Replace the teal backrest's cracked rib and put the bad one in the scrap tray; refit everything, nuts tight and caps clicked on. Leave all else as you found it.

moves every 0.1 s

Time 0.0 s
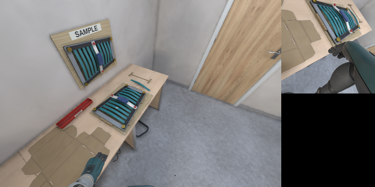C546 R444661273500600500498500600096t515488623i521606624m504606625r487607622l472604602e520636223 E499546

hold
Re502501507
Re504503519
R500500500e506504528
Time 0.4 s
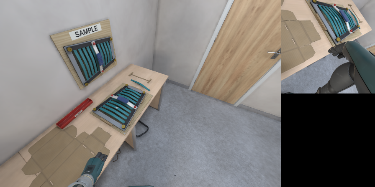C546 R444661273500600500498500600096t515488623i521606624m504606625r487607622l472604602e521637227 E499546

Re506503529
hold
hold
Re501500504
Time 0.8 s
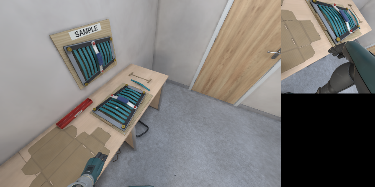C546 R444661273500600500498500600096t515488623i521606624m504606625r487607622l472604602e522637234 E499546

hold
hold
hold
B501499503
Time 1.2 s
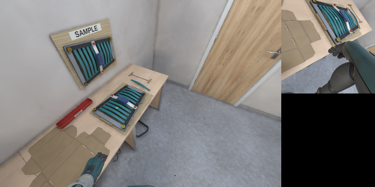C546 R444661273500600500498500600096t515488623i521606624m504606625r487607622l472604602e522637235 E499546

B504495509
B509490520
B515484530
B520479541
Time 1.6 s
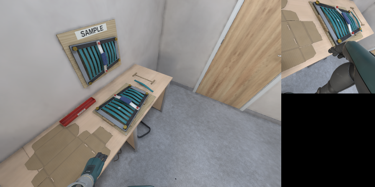C546 R444661273500600500498500600096t515488623i521606624m504606625r487607622l472604602e522637234 E499546

B525474549
B529471558
B532467565
B535465572
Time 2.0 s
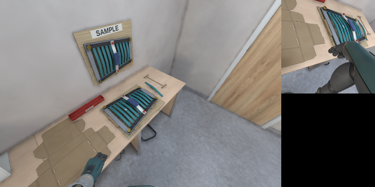C546 R444661273500600500498500600096t515488623i521606624m504606625r487607622l472604602e521637233 E499546

B539462577
B541460581
B543458584
B543458586
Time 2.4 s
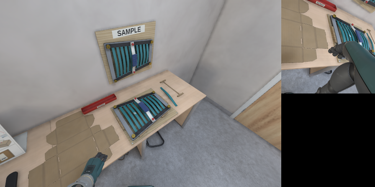C546 R444661273500600500498500600096t515488623i521606624m504606625r487607622l472604602e520637232 E499546

B544458587
B543459586
B543459584
B541461580
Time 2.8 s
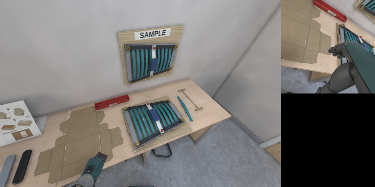C546 R444661273500600500498500600096t515488623i521606624m504606625r487607622l472604602e520637232 E499546

B538462576
B535465570
B532468564
B528472556
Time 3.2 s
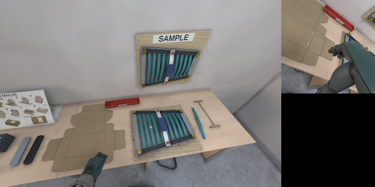C546 R444661273500600500498500600096t515488623i521606624m504606625r487607622l472604602e522637235 E499546

B523476548
B518481539
B514485529
B509490518
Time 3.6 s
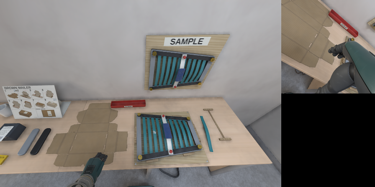C546 R444661272500600500498500600096t515488623i521606624m504606625r487607622l472604602e522637234 E499546

B504495508
hold
hold
hold
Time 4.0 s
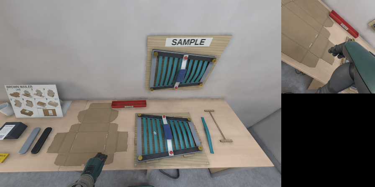C546 R444661273500600500498500600096t515488623i521606624m504606625r487607622l472604602e523637235 E499546

hold
hold
E498506
E491526
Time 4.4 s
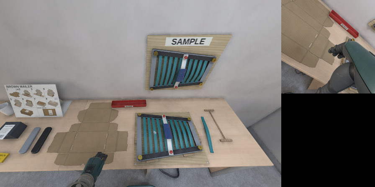C546 R444661273500600500497500600096t515488623i521606624m504606625r487607622l472604602e522637235 E499547

E484548
E480560
E484549
hold
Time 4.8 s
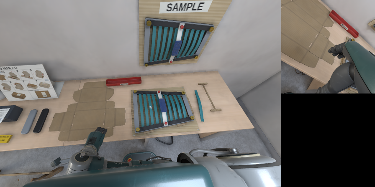C557 R442657272500600500491500600096t515488623i521606624m504606625r487607622l472604602e522634240 E495558

hold
hold
hold
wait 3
Ri499500500m500496500
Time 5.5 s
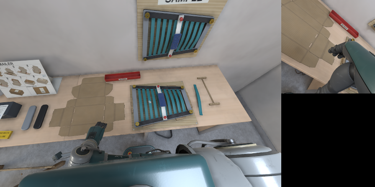C560 R441657272500600500490500599096t515488623i521606624m504606625r487607622l472604602e522633241 E494560

Ri497500500m500476497r500484501l500495502
Ri496500500m501450480r500456492l502471507
Ri495500500m502446456r502438465l506442491
Rm502467457r503454448l507442463
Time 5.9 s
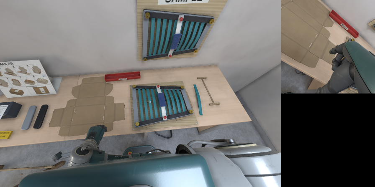C560 R441657272500600500490500599077t515488623i517605624m505555604r488559611l474570608e522633241 E494560

Rm501488475l505469455
Rl501494468
Rm500499495
Rr500500496l500500495
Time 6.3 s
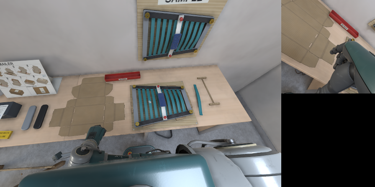C560 R441657272500600500490500599072t515488623i515605624m506544576r490540570l479539561e522633241 E494560

R501501500
R503503503500498499500
R508508507499496497500
R513512512498493495500
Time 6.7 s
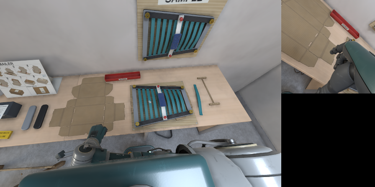C560 R443659274503600499486501599072t515488623i515605624m506544574r490540567l479539559e524633242 E494560

R518515517497491493500e518502518
R524517523497489492500e523502524
R529519528497487491500e528501528
R535518534496485490500e533499531
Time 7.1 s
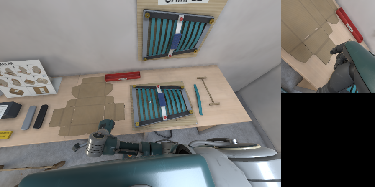C560 R452665282513599497473507596072t515488623i515605624m506544574r490540567l479539559e532634250 E494560

R540515540496483489500e537495535
R545511546496482490500e542491538
R550505551496481490500e546486540
R554497554496480491500e548481540
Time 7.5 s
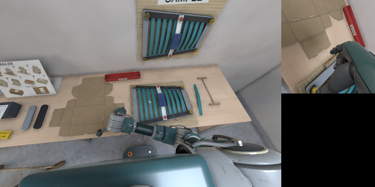C560 R473669303530595497449519584072t515488623i515605624m506544574r490540567l479539559e548631265 E494560

R555492549495479492500e550476537
R554493534492478492500e551473531
R553494518490478493500e550470524
R552493508488478495500e550468519
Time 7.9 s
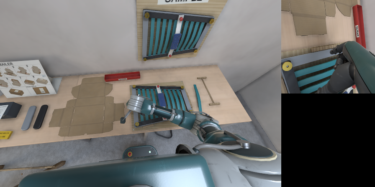C560 R493666315540592498431532565072t515488623i515605624m506544574r490540567l479539559e569620277 E494560

R552489505487478497500e550464515
R551483504487479498500e549461511
R549477502488480501500e547457507
R546472500489481503500e545455502
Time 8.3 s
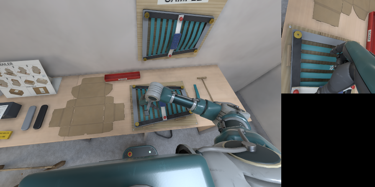C560 R517658317543590495415542532072t515488623i515605624m506544574r490540567l479539559e588605282 E494560

R542467498490483505500e543454498
R538463497491485507500e539454494
R534461495492487509500e536454489
R530459494494488510500e532455485
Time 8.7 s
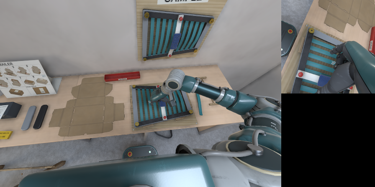C560 R531644315535593493407535508072t515488623i515605624m506544574r490540567l479539559e604586280 E494560

R525459493496490510500e528458482
R520459492497491511500e524460481
R516460492498493512500e521463479
R513461493500494512500e518467477
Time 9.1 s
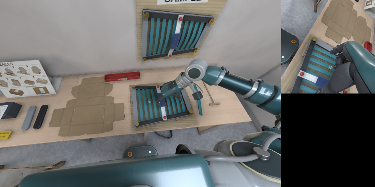C560 R538629313522597494403522497072t515488623i515605624m506544574r490540567l479539559e615569272 E494560

R510464493501495511500e515470477
R507467493501496510500
R505471494502498509500
R504474494502498508500
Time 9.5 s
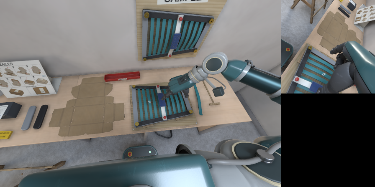C560 R541614311507600498401507492072t515488623i515605624m506544574r490540567l479539559e619559264 E494560

R503479495502499506500
R501484496502499505500
R500489497501499503500
R500493498500500502500
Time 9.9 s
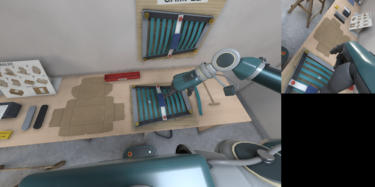C560 R542608310501600500401501490072t515488623i515605624m506544574r490540567l479539559e621554259 E494560

R500497499500500501500
hold
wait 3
R498500498
R497499497
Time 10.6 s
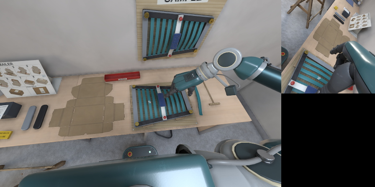C560 R542608310500600500400500490072t515488623i515605624m506544574r490540567l479539559e621554258 E494560

R497499497
hold
hold
hold
R499502499
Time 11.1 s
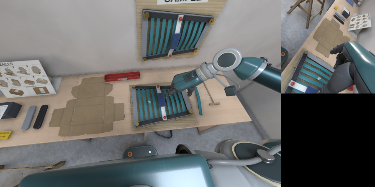C560 R542608309500600500400500490072t515488623i515605624m506544574r490540567l479539559e621554258 E494560

R499505499e500503498
R499510499e501509499
R498514499e501514498
R499518499e501517498
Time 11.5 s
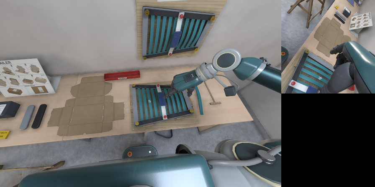C560 R542608309500600500400500490072t515488623i515605624m506544574r490540567l479539559e621553258 E494560

R499522498e500519498
R499526499e500521498
R498524499e501520499
R498521499e500518499
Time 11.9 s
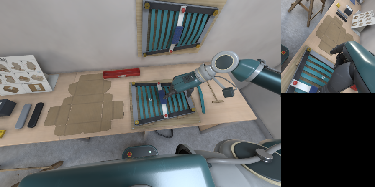C560 R542610309500600500400500490072t515488623i515605624m506544574r490540567l479539559e621554258 E494560

R499516499e501516498
R499516498e501516498
R499519498e501518498
R499522498e500520498
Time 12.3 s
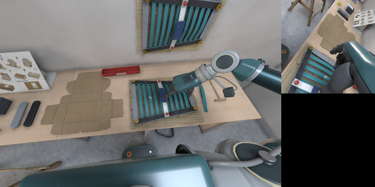C560 R542610309500600500400500490072t515488623i515605624m506544574r490540567l479539559e621553258 E494560

R499521499e500521498
R499520499e500520499
R499519499e500519499
R499519499e500518499
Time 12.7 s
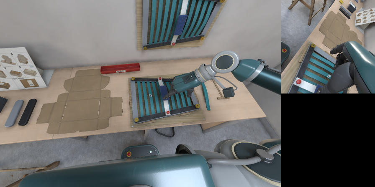C560 R542610309500600500400500490072t515488623i515605624m506544574r490540567l479539559e621553258 E494560

R499518499e500518499
R499519499e500518499
R499518499e500518499
R499518499e500518499
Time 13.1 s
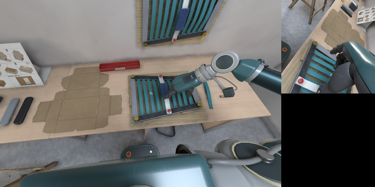C560 R542610309500600500400500490072t515488623i515605624m506544574r490540567l479539559e621553258 E494560

R498518499e500518499
R499518499e500517498
R499517499e501516499
R499517499e501516498
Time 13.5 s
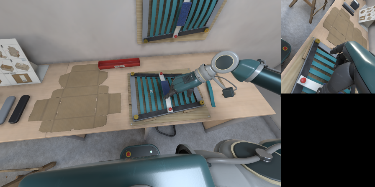C560 R542610309500600500400500490072t515488623i515605624m506544574r490540567l479539559e621553258 E494560

R499518499e501518498
R499520498e500520498
R499521499e500520499
R499519499e500519499
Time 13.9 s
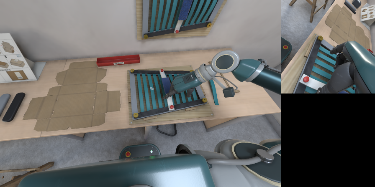C560 R542610309500600500400500490072t515488623i515605624m506544574r490540567l479539559e621554258 E494560

R499519499e500518499
R499518499e500518499
R499518499e500518499
R499518499e500518499
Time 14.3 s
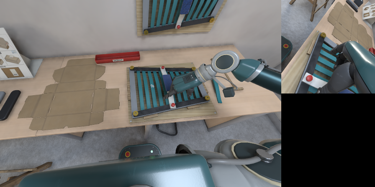C560 R542610309500600500400500490072t515488623i515605624m506544574r490540567l479539559e621553258 E494560

R499518499e500518499
R499518499e500518499
R499517499e500518499
R499515499e500517498
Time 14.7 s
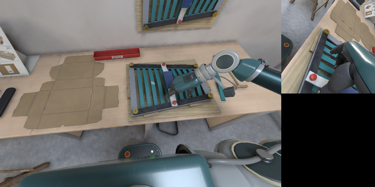C560 R542610309500600500400500490072t515488623i515605624m506544574r490540567l479539559e621553258 E494560

R499511499e501515498
R499506499e500510500
hold
hold
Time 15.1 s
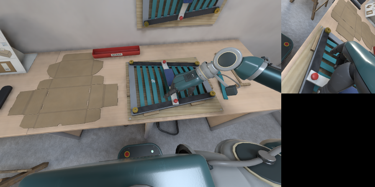C560 R542607309500600500400500490072t515488623i515605624m506544574r490540567l479539559e621554258 E494560

hold
hold
R499501499
hold
hold
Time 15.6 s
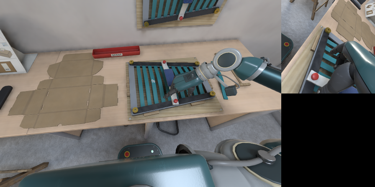C560 R542608309500600500400500490072t515488623i515605624m506544574r490540567l479539559e622554258 E494560

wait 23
R501507499t500505502i500489502
R504514499t500510502i500484502
R505519499t500511501i500485501
R504519500t500512500i500489500
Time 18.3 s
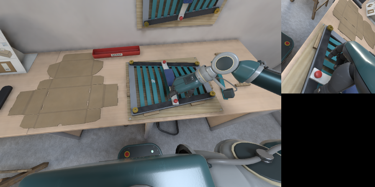C560 R544613309500600500400500490055t515497625i515590626m506544574r490540567l479539559e622554258 E494560

R502518500t500510500i500489500
R501515499t500510500i500489500
R499508499t500511500i500489500
R499503499t500510500i500495500
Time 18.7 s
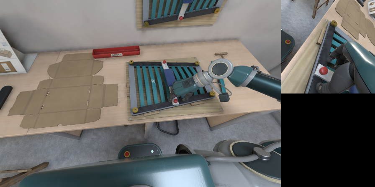C560 R544619310500600500400500490035t515510625i515577626m506544574r490540567l479539559e621555258 E494560

Rt500509500i500496500
Rt500502499i500494499r500501499
Rt501517497i502479495m500500498r500500498l500501498
Rt500502500i500501500m501500500r500500499l501500500
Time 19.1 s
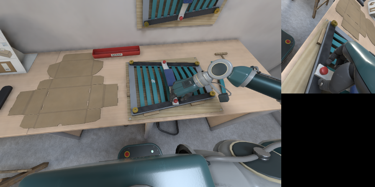C560 R544619310500600500400500490020t515520624i516566624m506543574r490540566l478539559e622555258 E494560

Rt500509499i500495499m500500499
R500499500t499495501i499511502m500500501r500500501l500500501
Ri499506501
hold
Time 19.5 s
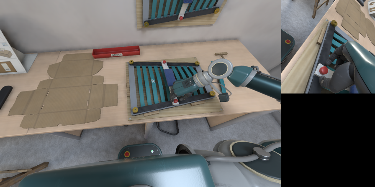C560 R545619310500600500400500490020t515522624i515571625m506543574r490540566l479539559e621555258 E494560

Ri500502500
hold
R499501498t500502500i500498500
R499504498t501510499i501491499m500500499r500500499
R499505497t500502500i500498500m500500501r499500500
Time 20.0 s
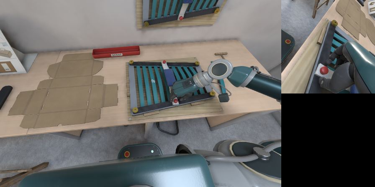C560 R545619310500600500400500490021t515522624i515572625m506543574r490540566l478539559e622555258 E494560

R498503498t500504500i500496500m500500501
Rt500502500i500497500
Rt500503500i500496500
Rt500504500i500496500r501500500
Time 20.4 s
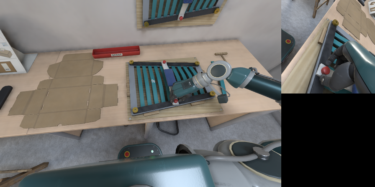C560 R544620309500600500400500490012t515528624i516566625m506543575r489540566l478539559e622555258 E494560

Ri500496500
Rt500504500i500496500
Rt500504500i500496500
Rt500502499i500497499
Rt500509497i501490497m500500497r500500498l501500498
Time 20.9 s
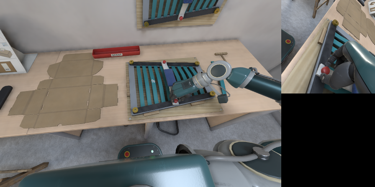C560 R544620309500600500400500490007t515531625i516562626m506543575r490540566l478539559e622555258 E494560

Rt501515495i502485494r500500497
Rt501515495i502485494m500500497l501500497
Rt501516495i503484494m500500497r500500497
Rm500500497r500500497l500500498
Rt501517495m500500497r500500497l500500498
Ri502483494m500500497r500500497l500501498
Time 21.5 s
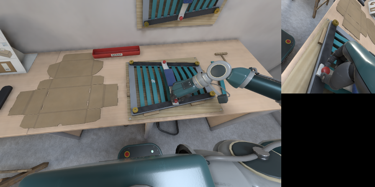C560 R544620309500600500400500490005t516532624i516560625m507544569r491540561l479539555e621555258 E494560

Rt501518494m500500497r500500497l500501498
Ri503482493m500500497l500501498
Rt501520493i503480492m500500497r499501498l500501498
Rt502521492i504479491m500500497
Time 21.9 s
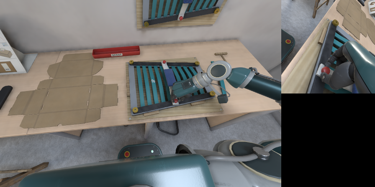C560 R544620309500600500400500490005t516532624i516561625m507544565r490540558l479541552e622555258 E494560

Rt502524491i505476490m500501498l500501499
Rt502526490i505475489r500501499l500501499
R499497500m500501499
R500496500r500502499
R499494500501501500500
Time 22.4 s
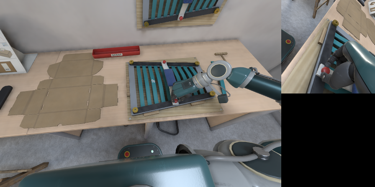C560 R544620309500600500400500490005t516533624i516560625m507545563r490541557l478542551e621555258 E494560

R499492500
R499491499
R499491499
R499489499
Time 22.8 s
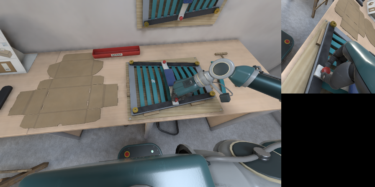C560 R544617309500600501400500491005t515533624i516560625m507545563r490543556l478542551e622554257 E494560

R492486503
R478483511
R462484521
R452487528e478530553
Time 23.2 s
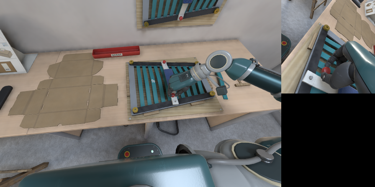C560 R539612313500600501400500491005t515533624i516560625m507545563r490543556l478542551e619560265 E494560

R447491530e470529558
R446493531500500499500e465525558
R445496530e460521555
R445497530
